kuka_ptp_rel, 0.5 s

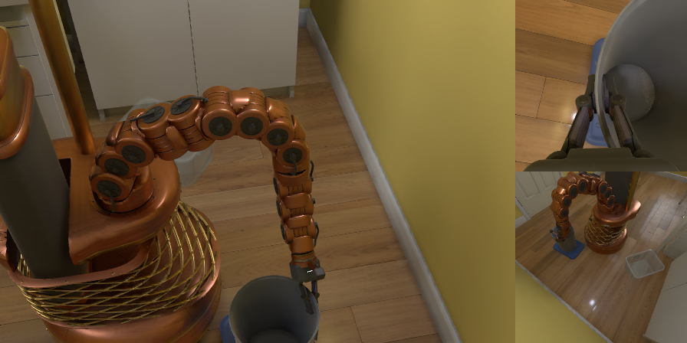R joints 18 23 -7 27 -96 11 -15, 504 -293 256, 6 -64 -77, -97 -22 11, 5. Torso joints 177. Camera 222 -1070 1674, 12 67 -73, 98 -18 -1

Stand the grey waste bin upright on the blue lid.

PTP_REL {A1 0.01, A2 0.09, A3 0.02, A4 -0.07, A5 0.28, A6 0.03, A7 -0.35}
GRIP(0.0)
